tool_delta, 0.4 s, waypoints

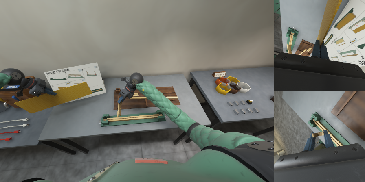R -112 617 419, -54 82 -20, 47 49 74, 27. L -568 560 441, 39 90 19, -43 0 90, 2. Head -9 50. Camera 808, 0 77 64, 100 0 0

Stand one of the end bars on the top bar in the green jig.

R527430535489500448473 L500500500500500500498
